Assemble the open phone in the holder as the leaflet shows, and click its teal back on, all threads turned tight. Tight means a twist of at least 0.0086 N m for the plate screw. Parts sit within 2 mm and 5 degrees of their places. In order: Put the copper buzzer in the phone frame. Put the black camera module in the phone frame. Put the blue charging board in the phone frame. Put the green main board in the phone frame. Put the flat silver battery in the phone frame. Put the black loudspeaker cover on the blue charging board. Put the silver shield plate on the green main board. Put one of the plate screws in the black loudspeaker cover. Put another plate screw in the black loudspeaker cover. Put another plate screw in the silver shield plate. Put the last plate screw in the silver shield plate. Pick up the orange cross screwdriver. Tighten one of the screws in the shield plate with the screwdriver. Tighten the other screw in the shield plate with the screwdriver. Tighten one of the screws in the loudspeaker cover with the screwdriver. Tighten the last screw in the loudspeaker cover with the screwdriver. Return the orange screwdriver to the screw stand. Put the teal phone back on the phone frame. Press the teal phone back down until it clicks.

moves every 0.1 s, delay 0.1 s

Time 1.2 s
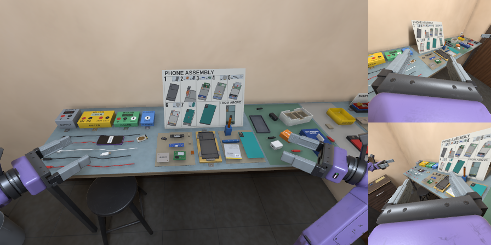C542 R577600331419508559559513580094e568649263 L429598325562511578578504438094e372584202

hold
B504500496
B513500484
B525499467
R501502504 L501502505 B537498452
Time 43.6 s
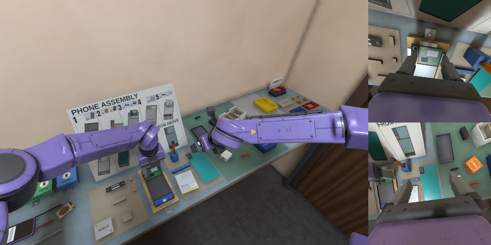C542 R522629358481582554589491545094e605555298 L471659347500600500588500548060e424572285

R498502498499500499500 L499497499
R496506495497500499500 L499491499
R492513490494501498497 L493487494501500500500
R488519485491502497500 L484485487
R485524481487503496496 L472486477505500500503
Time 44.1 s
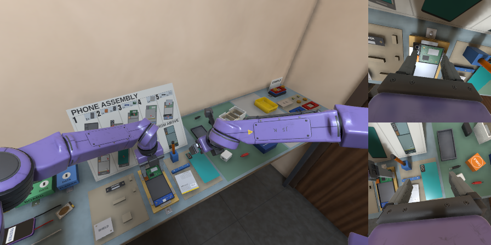C542 R520632356482584550589492545091e604555299 L470657346500600500588500548060e423571284

R482527479483503495500 L462488471510500501500e451472474
R482529478480503494500 L457489466515500502500
R482529477479503494500 L457490466518500502500
R483528476479503494495 L458490467520500502503
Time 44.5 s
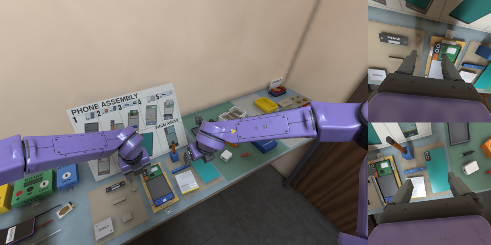C542 R515641349489593534590495543089e595555304 L458652336498599513588496548063e409563277

R482528476479503494500 L460491468521500502500
R482527476480503494500 L461490469521500502500
R482526477482503495500 L461490468521500502500
R485522481486503496497 L462490469519500502503
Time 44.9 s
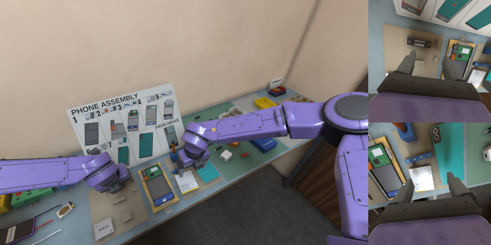C542 R509650341497599511591498541084e584558310 L444649326495593536588487546066e393556262

R488518485491502498500 L466491471515500501500
R492512490495501499500 L473492476511500501500
L480494482507500501500
L488497489504500501500
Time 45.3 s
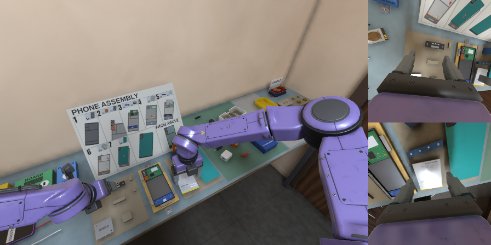C542 R506655336500600501592499539081e577562313 L434646317494585552588480543069e381556245

L494499495
L497500498
hold
hold
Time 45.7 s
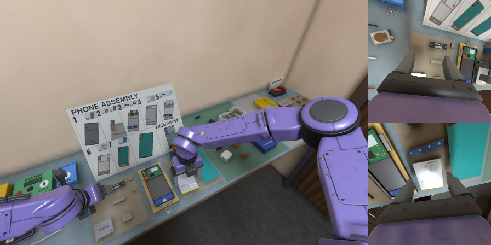C542 R505656336500600500592500539081e577563313 L431646315494584554588479542069e378557239

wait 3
R500505500
R500511500
R500515500
R500514500
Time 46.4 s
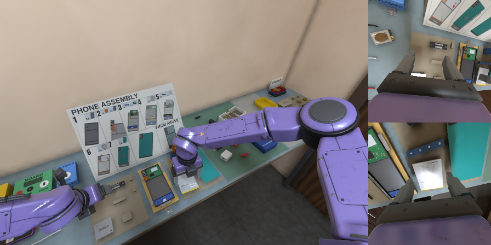C542 R505658336500600500592500539081e576564314 L431646315494584554588480542069e378557239

R501510500
hold
hold
R500500501500500500493
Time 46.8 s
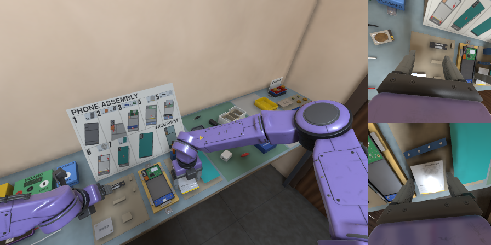C542 R505661336500600500592500539081e576566314 L431646315494584554588480542069e378557239

hold
hold
hold
R500500499500500500493
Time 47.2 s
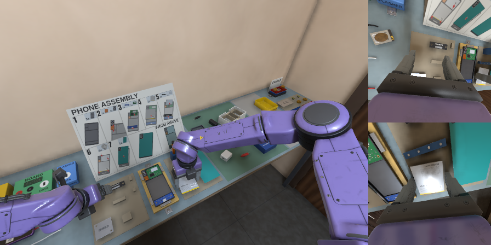C542 R505661336500600500592500539074e576566314 L431646315494584554588480542069e378557239

hold
hold
R500500500
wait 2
R500495500
R499489500
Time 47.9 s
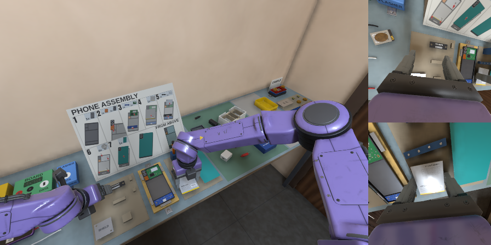C542 R505661336500600500592500539070e575566314 L431646315494584554588480542069e378557239

R490484498500499500500
R480483495
R465488492499496500500
R454493490500494500500 L500500500
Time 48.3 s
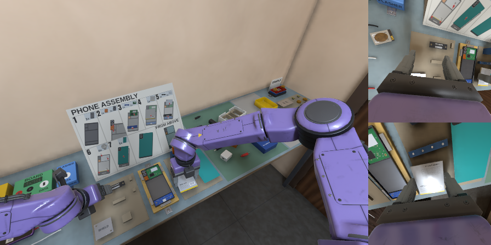C542 R503657336500600500592500539070e574564314 L431646315494584554588480542069e378557239

R450498489500492500500
R452500489500493500500
R460502490500495501500
R468504492500497501500
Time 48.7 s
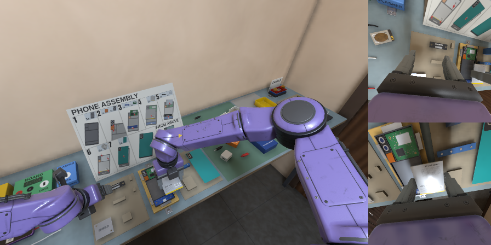C542 R488656332501600500589499546070e562565315 L431646315494584554588480542069e378557239

R478506494
R486507497
R494506499
R498504499
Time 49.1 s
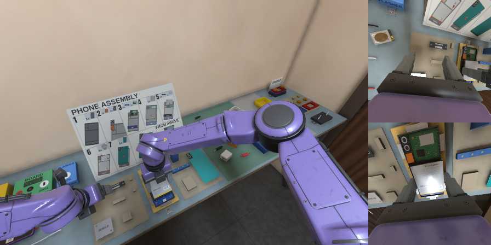C542 R479657330500600500588500548070e554567315 L431646315494584554588480542069e378557240

R500501500
hold
hold
hold
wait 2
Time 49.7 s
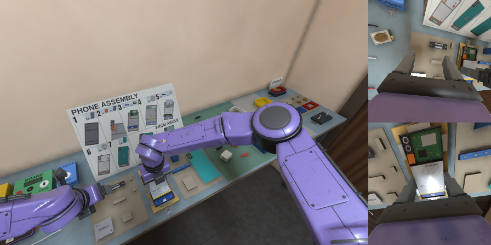C542 R478658330500600500588500548070e553568315 L431646315494584554588480542069e378557239

hold
R500501500
R499503501
hold
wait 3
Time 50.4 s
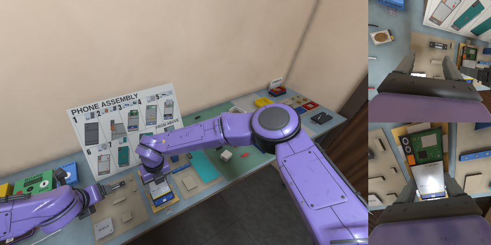C542 R478659330500600500588500548070e553568315 L431646315494584554588480542069e378557239

R501499499
R501499499499500499500
hold
R500500500500500500500
hold
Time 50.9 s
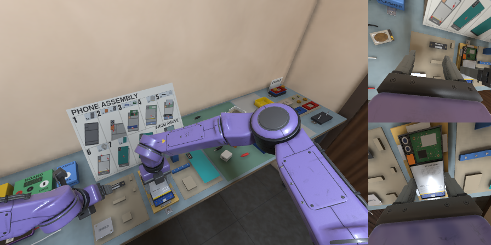C542 R478659330501600499587500548070e552568315 L431646315494584554588480542069e378557239

hold
hold
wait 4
R500500500500500500510
R500500500500500500507
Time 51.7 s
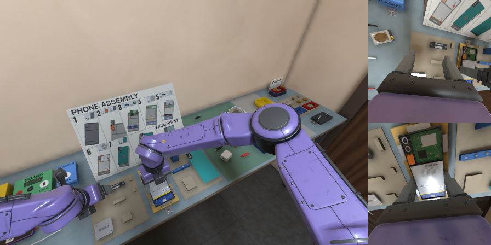C542 R478659330500600500588500548070e553568315 L431646315494584554588480542069e378557239

hold
hold
R501497500 L500501502499500500500
R502491501 L501503505498500500500
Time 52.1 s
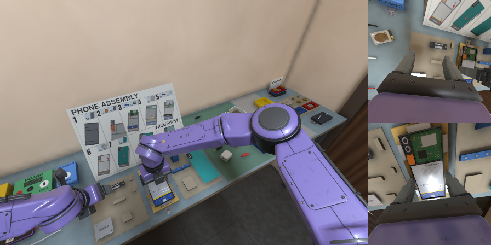C542 R478659330500600500588500548077e553568315 L431646315494584554588480542069e378557240

R508487505501500500500 L502505508494500500503
R518485513502500501500 L504508511491500499500
R530486522505500502497 L505509514487500499500
R539488530511500504497 L506510516484500498500
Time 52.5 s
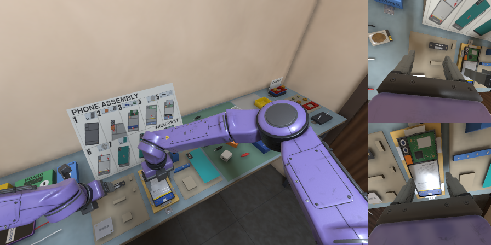C542 R482655332500600501587500548077e555566315 L432648317494588548588482544072e380556243

R543489534516500506500 L506511517481500498505
R543490534519500507500 L506510517480501498500
R540490532520500507500 L506510516479501497500
R537490531521500507500 L506510516479501497500
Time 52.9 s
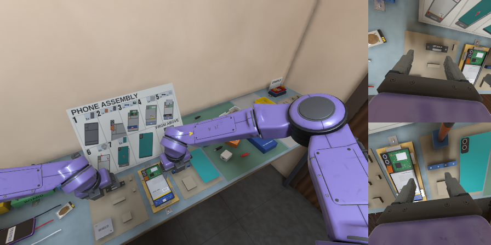C542 R495652344493598519588497548074e570561314 L433651323496596528588490546077e386555253

R536490531521500507497 L507509515481500497503
R537490531520500507500 L507509515484500498500
R537490530519500507500 L506507513487500498500
R535490528516500506500 L504506511491500499500
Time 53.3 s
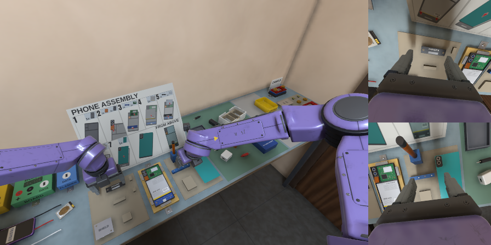C542 R507648354485590541588493547071e585559310 L435654328499600507588498547080e393558263

R530492523513500505500 L502504508494500499500
R523494517509500503500
R515496510
L500500500
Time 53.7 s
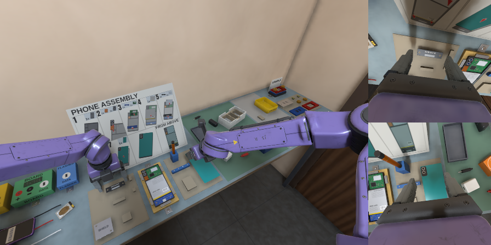C542 R517646362480582553588492546071e596560306 L436656331500600500588500547080e397560268

hold
R501500501
hold
hold
hold
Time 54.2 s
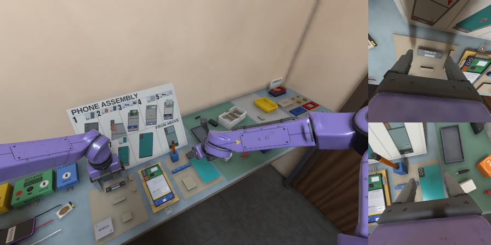C542 R518645363480582554588491546071e598560305 L436656331500600500588500547080e397560268

hold
L501506500
L501512500500499500500
L501516500
L500516500
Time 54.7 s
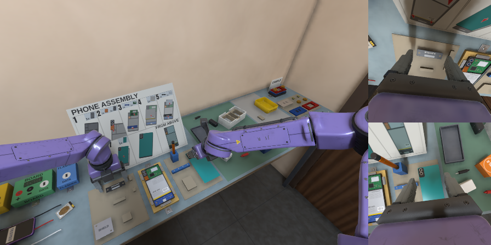C542 R518645363480582554588491546071e597560305 L436657331500600500588500548080e397561269

L500511500
hold
hold
L500500500500500500494
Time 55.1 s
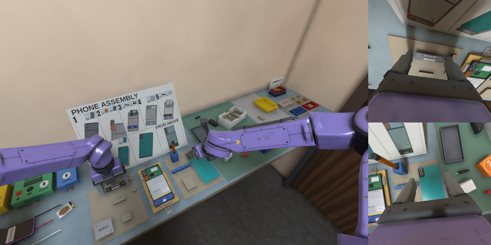C542 R518645363480582554588491546071e598560305 L436662331500600500588500548080e398564270

hold
hold
hold
hold
hold
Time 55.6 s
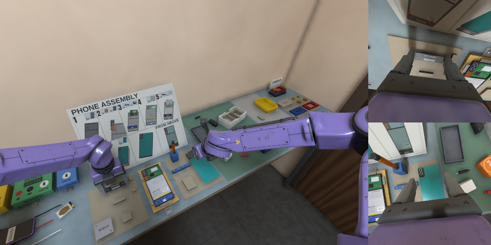C542 R518645363480582554588491546071e597560305 L436662331500600500588500548074e398564270

L500500500500500500493
hold
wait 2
L500494500
L502489499
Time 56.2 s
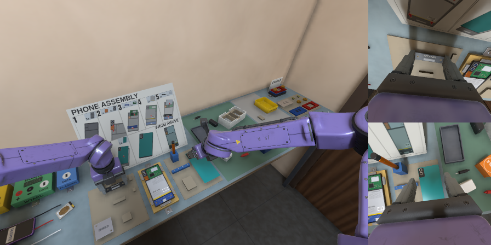C542 R518645363480582554588491546071e597560305 L436662331500600500588500548070e398564270

L510483497
L520482494
L536485492
L548492489
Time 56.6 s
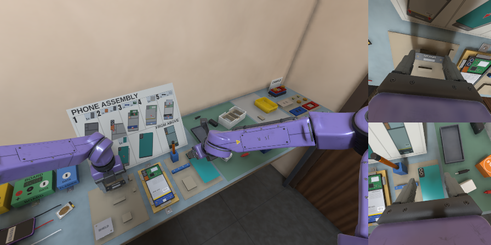C542 R518645363480582554588491546071e598560305 L440656330500600500588500548070e399560270

L557497487
L560500485
L561501485500500500500
L560501485
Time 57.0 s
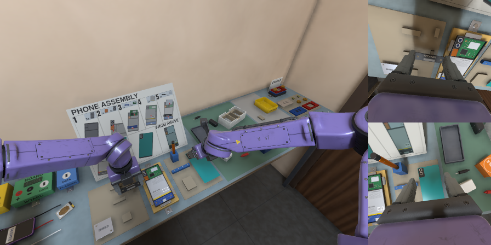C542 R518645363480582554588491546071e597560305 L456655327500600500588500548070e405559274

L554501487
L547501489
L538502491e525500510
L531504492
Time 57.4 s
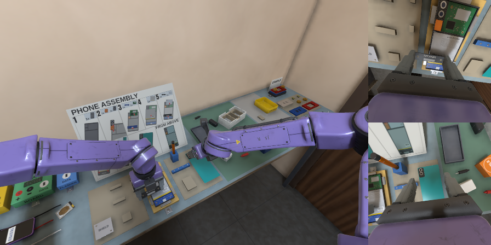C542 R518645363480582554588491546071e597560305 L474656322500600500588500548070e415560279

L521507494
L513509496
L506507498
hold
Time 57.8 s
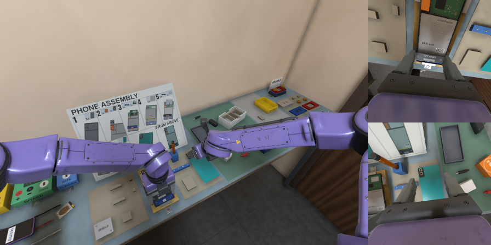C542 R518645363480582554588491546071e597560305 L483657320500600500588500548070e421561282

hold
hold
L500500500
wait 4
L501500498
L502501496
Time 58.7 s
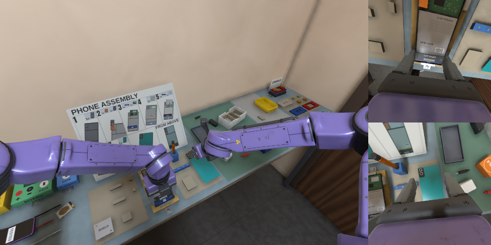C542 R518645363480582554588491546071e597560305 L484658320500600500588500548070e422561282

L503501495
L503501496
hold
hold
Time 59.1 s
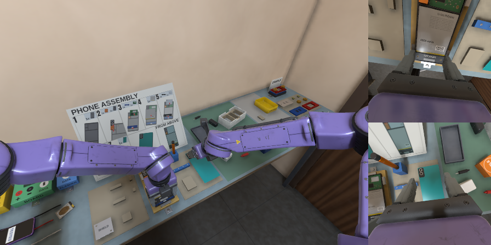C542 R518645363480582554588491546071e597560305 L484659319500600500588500548070e422561282

hold
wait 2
L500499499499500500500
hold
L500500500500500500500
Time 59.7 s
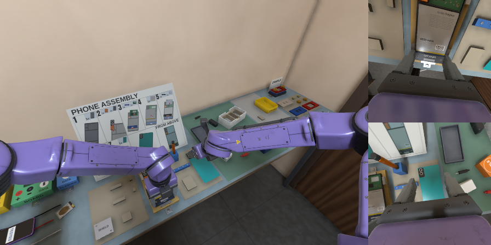C542 R518645363480582554588491546071e597560305 L485659319500600499588500548070e422561282

hold
L499501500
hold
hold
L500500500
hold
hold
L500499500
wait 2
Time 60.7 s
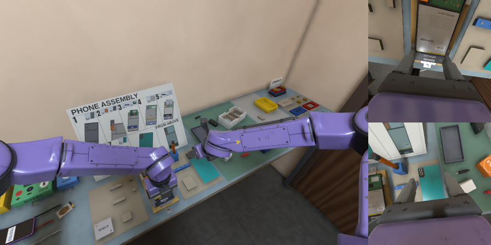C542 R518645363480582554588491546071e597560305 L485659319500600500588500548070e422561282

L500500500
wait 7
L500500500500500500508
hold
hold
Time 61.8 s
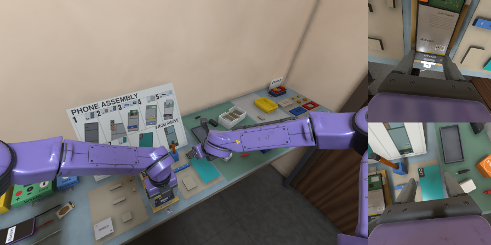C542 R518645363480582554588491546071e597560305 L485659319500600500588500548078e422561282

hold
L499497499
L498492498
L490488495
L478489489
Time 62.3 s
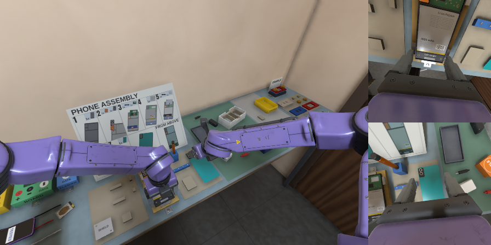C542 R518645363480582554588491546071e597560305 L484658318500600500588500548078e422561282

L463493482500500500496
L451497476
L443499471500500500496
L440500470
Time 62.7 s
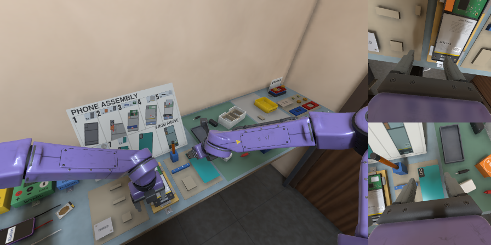C542 R518645363480582554588491546071e597560305 L472655312500600500588500548071e412557277

L440501469500500500497
L440501469
L444501471e461492458
L450501474
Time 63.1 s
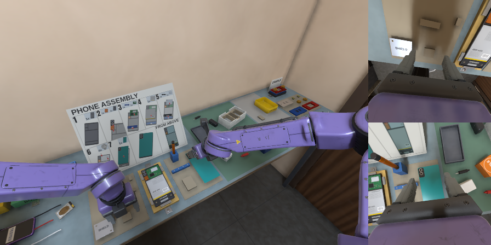C542 R518645363480582554588491546071e597560305 L452655302501600501588499548068e396554264

L460501479499500501497
L471501485
L482500491
L491500496
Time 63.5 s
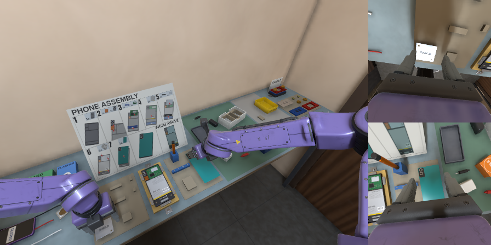C542 R518645363480582554588491546071e598560305 L439656295500600500588500548065e386553251

hold
hold
L499500500
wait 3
L500506499
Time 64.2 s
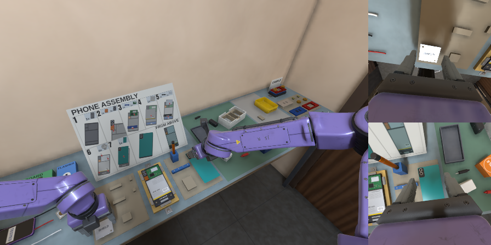C542 R518646363480582554588491546071e597560305 L438656295500600500588500548065e386553251

L500512499
L499516498
L499516499
L500511499
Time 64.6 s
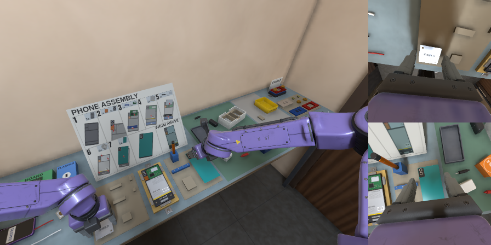C542 R518646363480582554588491546071e597560305 L438660294500600500588500548065e386555252

hold
hold
L500500500500500500493
hold
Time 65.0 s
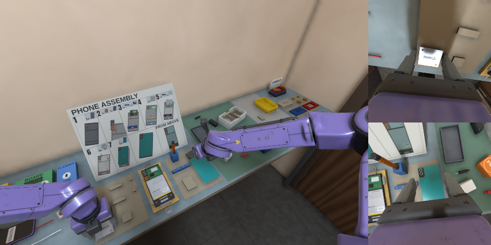C542 R518646363480582554588491546071e597560305 L438662294500600500588500548065e386555253

hold
hold
L500500500500500500493
hold
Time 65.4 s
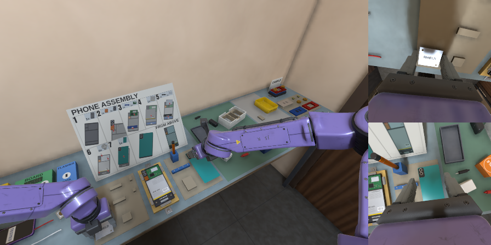C542 R518646363480582554588491546071e597560305 L438662294500600500588500548058e386555253

hold
hold
L500494500
L501488501
L506483509
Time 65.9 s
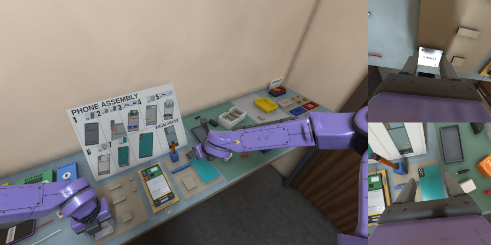C542 R518646363480582554588491546071e597560305 L438661294500600500588500548053e386555253

L513482519
L523486533
L531492543
L536497550
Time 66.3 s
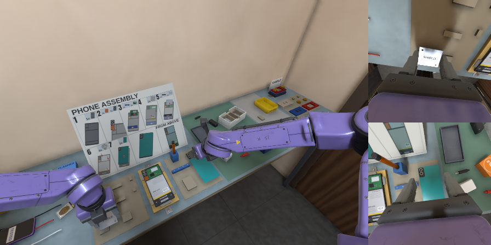C542 R518645363480582554588491546071e598560305 L442656302500600500588500548053e389553256

L538500552
L539500553
L539500554
L538500554
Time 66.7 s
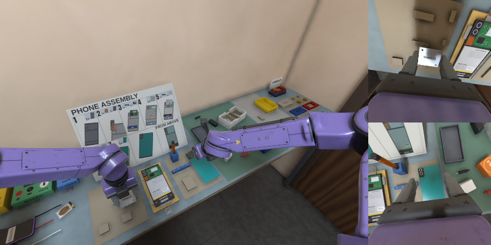C542 R518646363480582554588491546071e597560305 L454655319500600499588501548053e400556269

L537501552
L533501547
L529501540
L524502534
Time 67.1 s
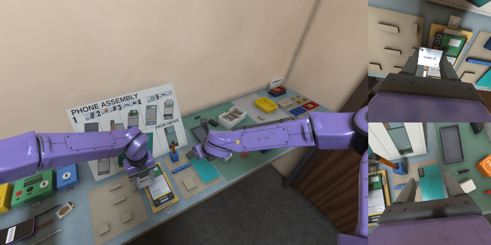C542 R518646363480582554588491546071e597560305 L466656335500600499588501548053e414562279

L519504528
L513507520
L508509512
L503508506
